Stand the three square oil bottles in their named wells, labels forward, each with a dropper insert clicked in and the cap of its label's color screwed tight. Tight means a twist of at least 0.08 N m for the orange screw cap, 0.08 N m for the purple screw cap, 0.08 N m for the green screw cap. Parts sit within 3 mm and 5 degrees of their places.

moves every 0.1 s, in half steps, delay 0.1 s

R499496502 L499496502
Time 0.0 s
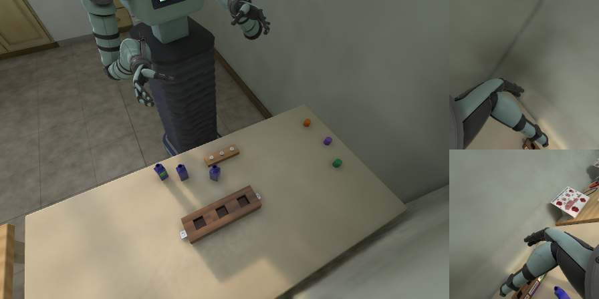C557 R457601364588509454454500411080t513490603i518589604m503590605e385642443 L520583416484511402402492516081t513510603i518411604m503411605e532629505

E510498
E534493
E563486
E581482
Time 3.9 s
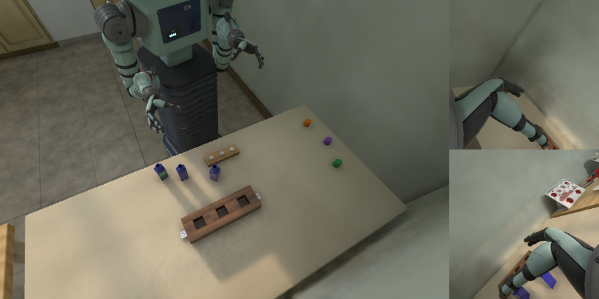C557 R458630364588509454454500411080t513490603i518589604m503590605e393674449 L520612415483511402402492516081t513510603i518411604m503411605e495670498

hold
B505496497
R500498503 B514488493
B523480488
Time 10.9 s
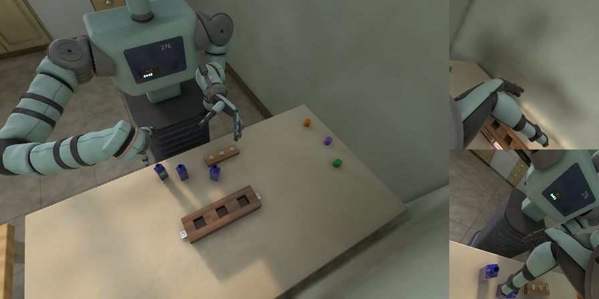C557 R444639339500600500496500600080t513490603i520589604m505590605e377608314 L498612339466512407406491533081t513510603i518411604m503411605e488670424

R502532501t500507501i500489501m500492500
R502548501t500512501i500486501m500488500
R503556500498498499500t500512501i500488500m500488500
R502546501i500489500m500488500
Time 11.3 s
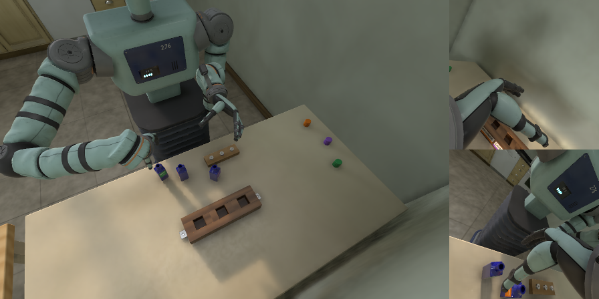C557 R444649339500600500496500600065t513499605i520575606m505579605e377615315 L498612339466512407406491533081t513510603i518411604m503411605e488670424

R500528503t500506499i500489500m500488500
R500514503t500503498i500489500m500488500
Rt500507499i500495500m500489500
Rt500510500i500496500m500495500
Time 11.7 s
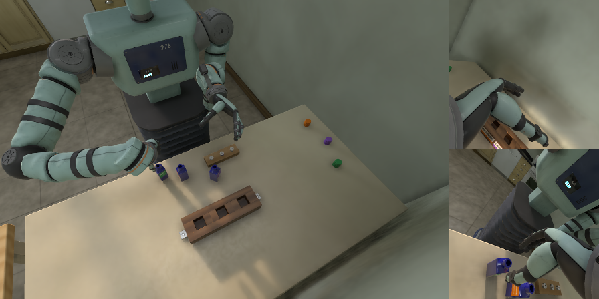C557 R444653339500600500495500600044t513507605i520563606m505565605e377618316 L498612339466512407406491533081t513510603i518411604m503411605e488670424

R500496503t500503500m500499500
Rt500509499i500493499m500495499
Rt500501500i500499500m500498500
Rt500505500m500499500
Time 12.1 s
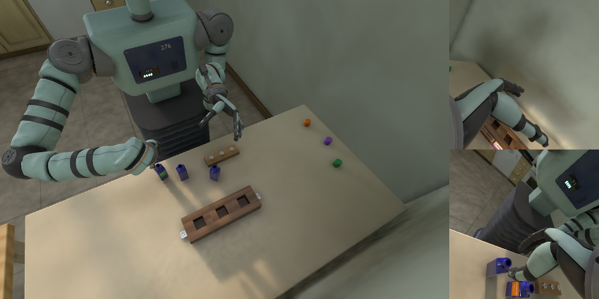C557 R444653339500600500495500600031t513515604i520558605m505560605e377618316 L498612339466512407406491533081t513510603i518411604m503411605e488670424

Rt500508499i500498499m500497499
R500500503t500502500i500501500m500501500
R500520500t500501500
R498540499502500501500t500501501i500499501m500499501
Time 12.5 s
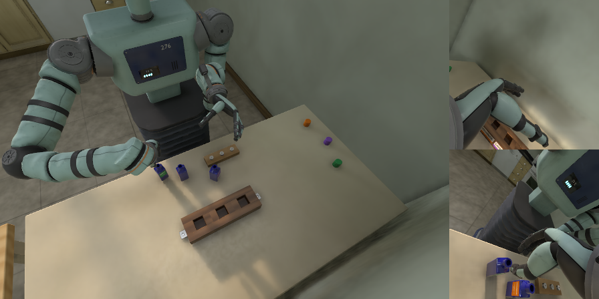C557 R444655339500600500495500600029t513518604i520560605m505560605e377620317 L498612339466512407406491533081t513510603i518411604m503411605e488670424

R500544500t500504500i500496500m500496500
R502536501t500505500i500495500m500495500
R500518503t500505500i500494500m500495500
R500504503t500504500i500495500m500495500
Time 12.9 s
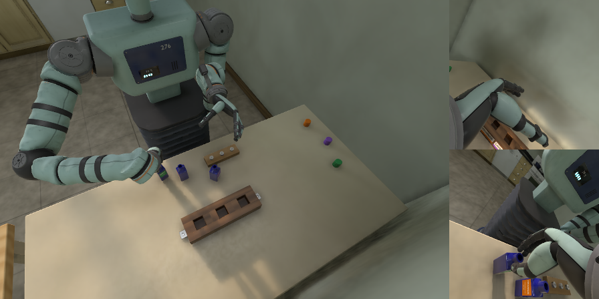C557 R444663338500600501495499600020t513523604i520555606m505556605e377625318 L498612338466512407406491533081t513510603i518411604m503411605e488670424

R500498503t500504500i500494500m500495500
Rt500504500i500494500m500495500
Rt500502500i500494500m500495500
Rt500499500i500499500m500495500
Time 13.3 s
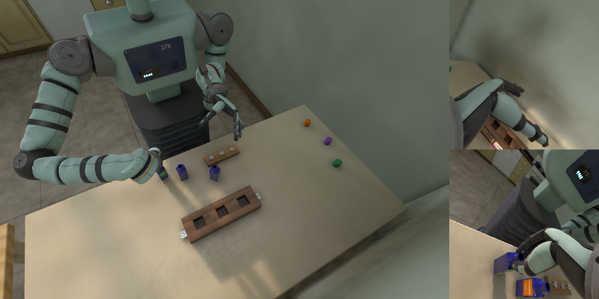C557 R444663338500600501495499600012t513525605i520550606m505550606e377625318 L498612339466512407406491533081t513510603i518411604m503411605e488670424

Rt500502500i500497499m500499500
Rt500509498i499495498m500498499
Rt501515496i499493498m500497498
hold
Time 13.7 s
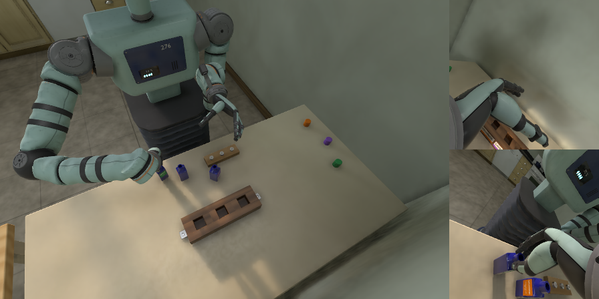C557 R444663338500600500495500600011t512525605i520549606m505549606e377625318 L498612339466512407406491533081t513510603i518411604m503411605e488670424

Ri498492497m500495497
L506496502498498499500
L520494500496492495500
Ri499493498 L537492497491484491500e521502508
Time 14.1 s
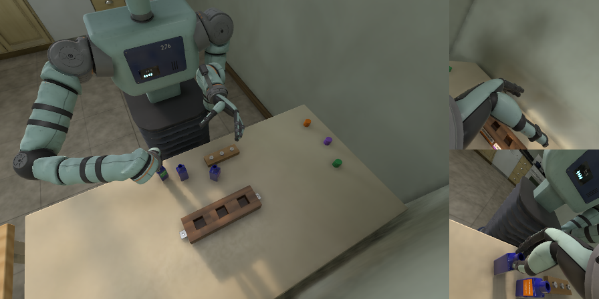C557 R444663338500600500495500600010t512526605i520549606m506549605e377625318 L500612338469511406405494530081t513510603i518411604m503411605e489670424

Re502506504 L554488497484478484500e535502513
L568480497479474478500e544504514
L574472499474472471500e551502515
L575462502468472462500e560500519
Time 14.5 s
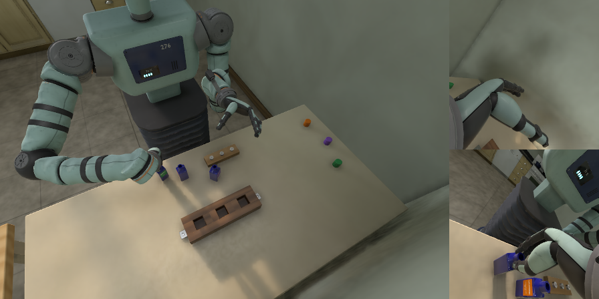C557 R444663338500600500495500600010t512526605i521549606m506549605e377626319 L515608337488501401402513512081t513510603i518411604m503411605e499671427

L568454505465478453500e567496523
L554450507465486443500e573492528
L542454513470496432500e578488536
Rt503512496i498492497m499495498 L530466519483502421500e581484546
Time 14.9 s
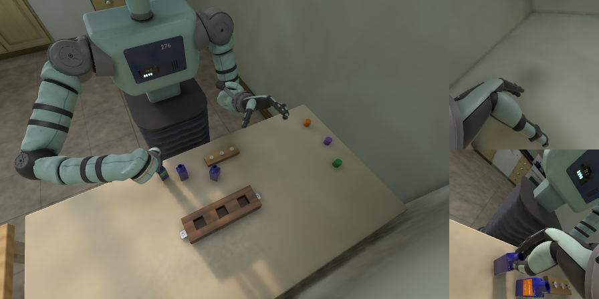C557 R444663338500600501495499600010t512526605i521549606m506549605e377626319 L528597338494480402416554494081t513510603i518411604m503410605e515669433

L519482521495508415500e580478553
L510504517507516414500e579470554
L508528513522520415500e576462555
L515550513535520417500e572454554
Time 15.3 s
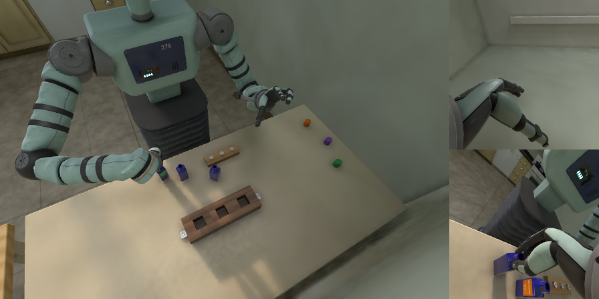C557 R444663338500600500495500600010t513526605i521548606m505549605e377626319 L530599341474496403466594505081t513510603i518411604m503410605e533662446

L530570517548518423500e566448552
Rt502514496 L547582524557512430500e564444548
L565584532564506435500e561438546
Rm500495498 L582578544567500445500e554434541
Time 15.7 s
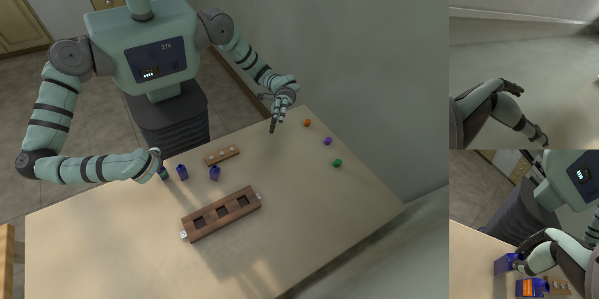C557 R445663338500600500495500600010t513526604i521548606m505549605e377626319 L540619346477549416519587545081t513510603i518411604m503410605e546651457

Ri498491497 L592564554567492452500e546436538
Rt502514496 L594550561560486457500e539440531
L589534561553484464500e533444526
L580520557547484469500e526450519
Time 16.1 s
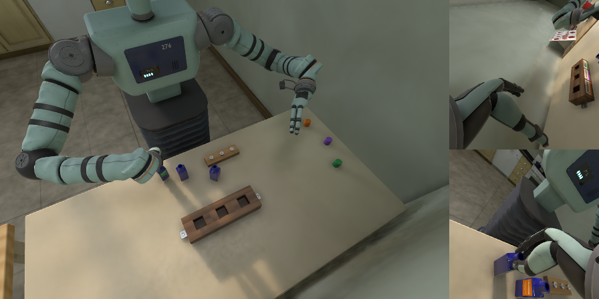C557 R445663338500600500495500600010t513526605i521548606m505549605e377626319 L562632360505584446535549580081t513510603i518411604m503410605e554638465

L564508551536484477500e519458514
L548500539527486483500e515470511
L529498525518492488500e509480504
L511496513e504490501
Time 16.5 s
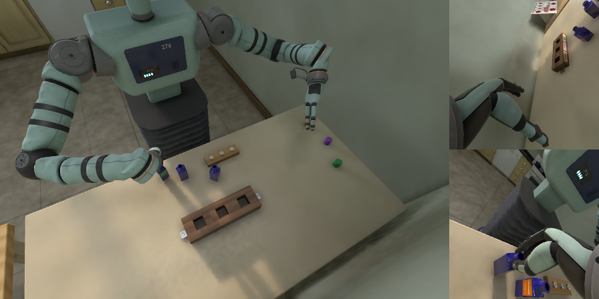C557 R445663338500600500495500600010t513526605i521548606m505549605e377626319 L574634370520592466532526591081t513510603i518411604m503410605e557631467

L500496503501498498500
hold
hold
hold
hold
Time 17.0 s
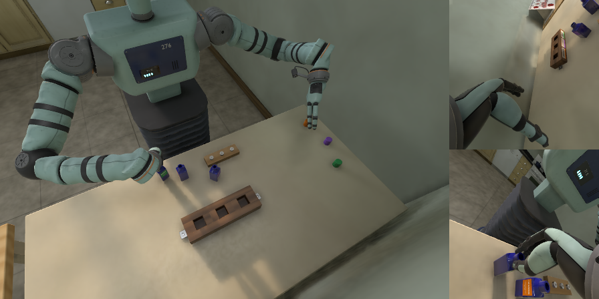C557 R445663338500600500495500600010t513526605i521548606m505549605e377626319 L575634370521592467531525592081t513510603i518411604m503410605e557631468

Rt503515496i497491497 L496496502
L493494503
L494492501
hold
hold
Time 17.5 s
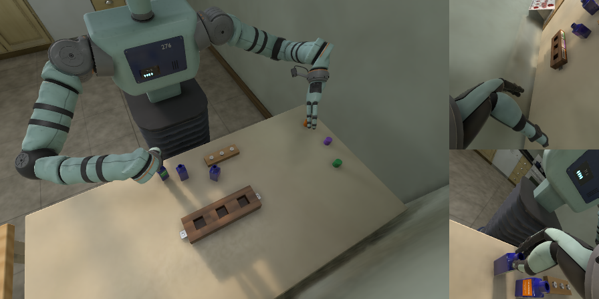C557 R445663338500600500495500600010t513526605i521549606m505549605e377626319 L574633370521592467531525592081t513510603i518411604m503410605e558631468

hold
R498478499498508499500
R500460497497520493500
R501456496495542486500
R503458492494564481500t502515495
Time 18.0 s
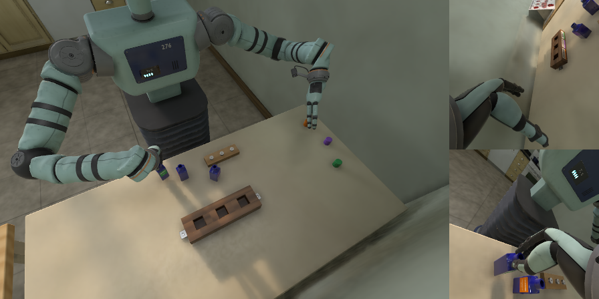C557 R445658338503600499507501600009t515526605i521548606m505549605e372624319 L575633370521592467531525592081t513510603i518411604m503410605e558631468

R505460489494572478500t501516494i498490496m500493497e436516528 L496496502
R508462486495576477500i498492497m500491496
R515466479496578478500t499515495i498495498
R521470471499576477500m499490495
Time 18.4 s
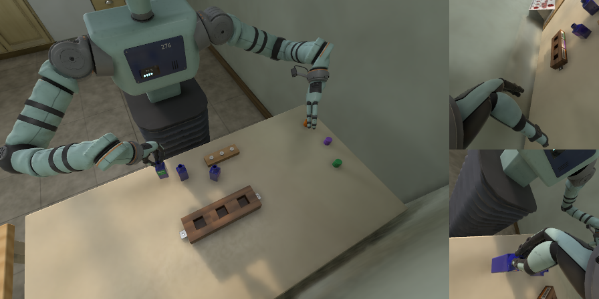C557 R448650334516598488559500581004t516530604i519542604m506551606e359626325 L574633370521592467531525591081t513510603i518411604m503410605e557631468

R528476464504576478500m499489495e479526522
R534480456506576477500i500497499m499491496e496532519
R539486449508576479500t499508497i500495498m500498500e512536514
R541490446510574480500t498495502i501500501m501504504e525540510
